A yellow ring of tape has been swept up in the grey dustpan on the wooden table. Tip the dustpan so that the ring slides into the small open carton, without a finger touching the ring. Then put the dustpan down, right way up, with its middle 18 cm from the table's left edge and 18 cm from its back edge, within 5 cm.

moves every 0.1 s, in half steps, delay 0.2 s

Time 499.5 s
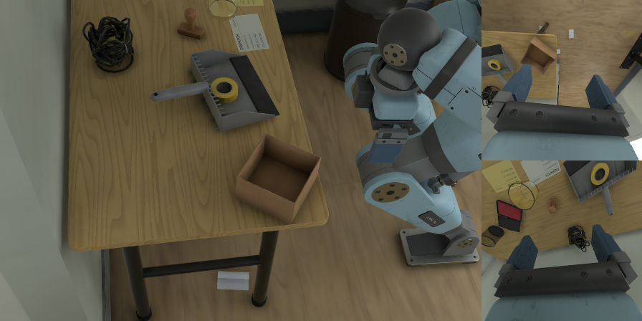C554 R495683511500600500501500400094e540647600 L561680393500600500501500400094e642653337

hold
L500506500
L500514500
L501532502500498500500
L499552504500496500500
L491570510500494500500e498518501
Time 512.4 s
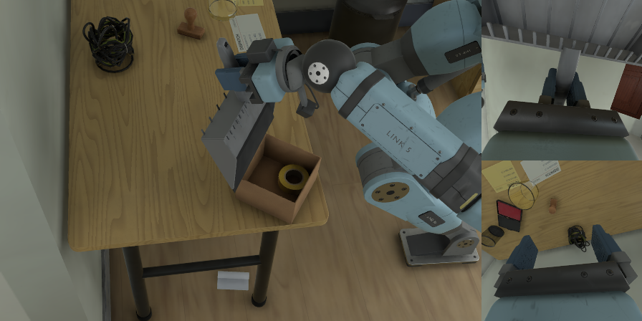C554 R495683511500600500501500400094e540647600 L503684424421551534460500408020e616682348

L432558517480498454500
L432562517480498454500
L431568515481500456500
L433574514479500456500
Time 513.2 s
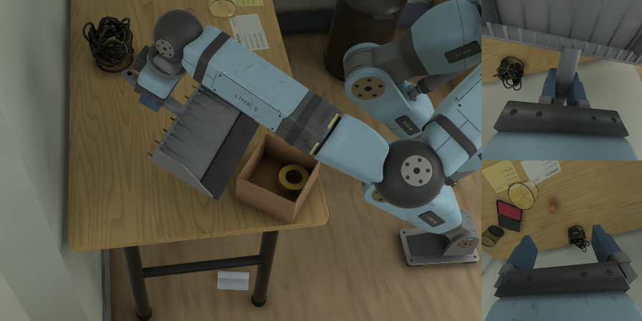C554 R495683511500600500501500400094e540647600 L472711431476596511460500408020e570685381

L464590506489500480500
L480588503
L491580499
L497568497
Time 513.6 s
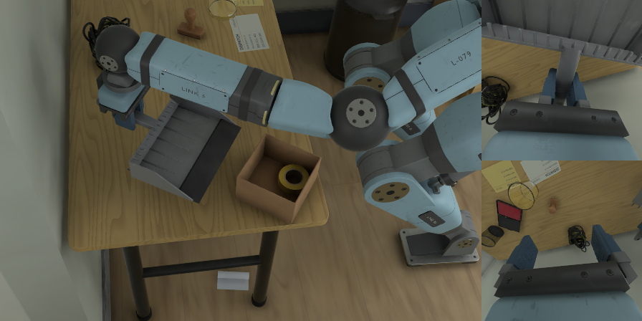C554 R495683511500600500501500400094e540647600 L461730434500600500460501408020e556683403

L499550498
L502534499
L502520499
L500510500
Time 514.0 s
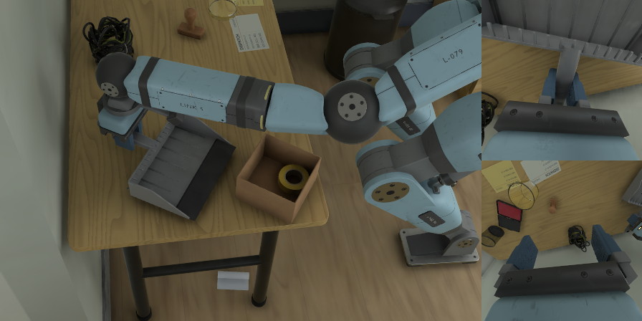C554 R495683511500600500501500400094e540647600 L459745434500600500460500408020e556688409

L500504500
hold
hold
L499500498500500500540
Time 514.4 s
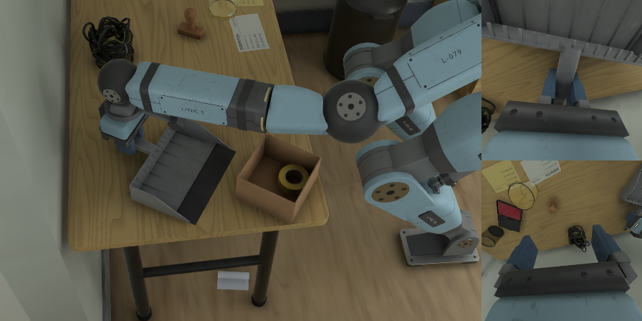C554 R495683511500600500501500400094e540647600 L460748434500600500460500408020e556689410

L500500500500500500540
L500500500500500500538
hold
hold
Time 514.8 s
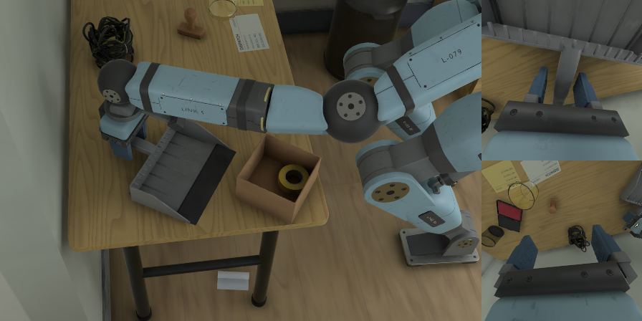C554 R495683511500600500501500400094e540647600 L460748434500600500460500408057e556689410

L500492500
L500482500
L500466500e497484484
L500450500
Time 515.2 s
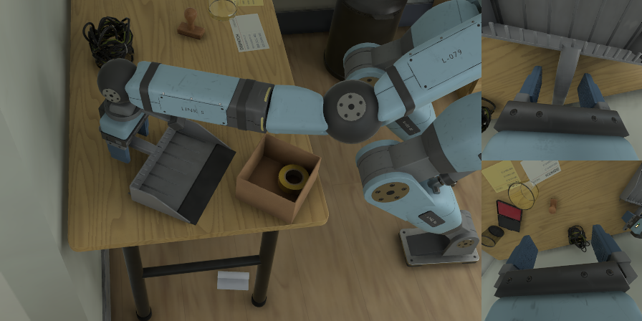C554 R495683511500600500501500400094e540647600 L460747434500600500460500408062e556689409

L500434500
L500426500
L500432500
L500446500
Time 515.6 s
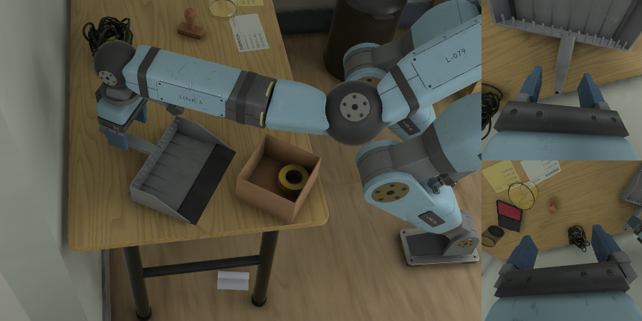C554 R495683511500600500501500400094e540647600 L460735434500600500460500408062e556685406

L500462500
L500478500
L500490500
hold
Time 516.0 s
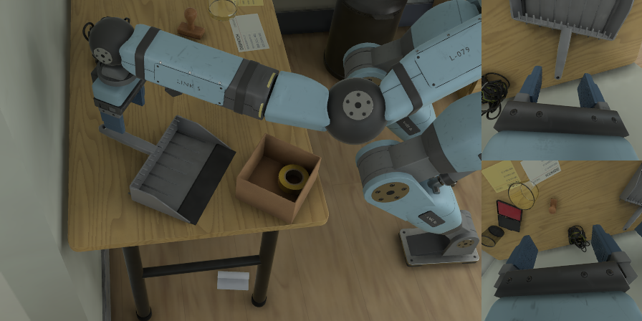C554 R495683511500600500501500400094e540647600 L460724434500600500460500408062e555681403

hold
hold
hold
hold
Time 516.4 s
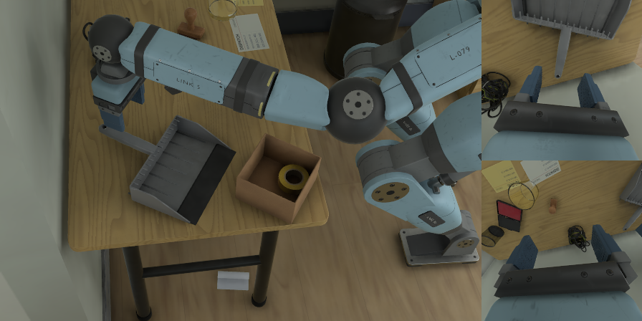C554 R495683511500600500501500400094e540647600 L460723434500600500460500408062e555680403

hold
hold
hold
hold
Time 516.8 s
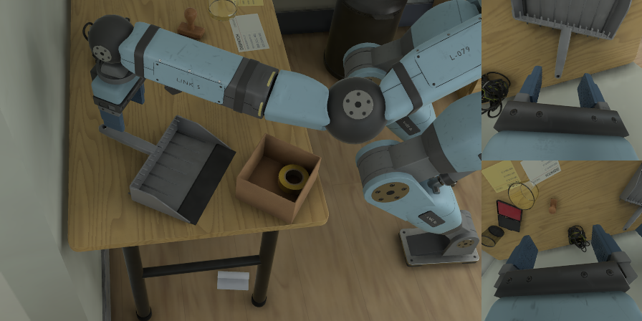C554 R495683511500600500501500400094e540647600 L460723434500600500460500408062e555680403

hold
hold
hold
hold
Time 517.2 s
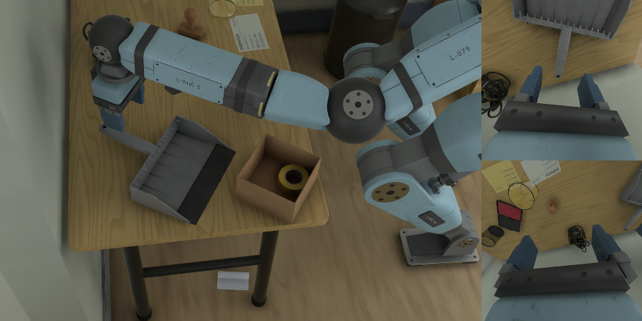C554 R495683511500600500501500400094e540647600 L460723434500600500460500408062e555680403

done
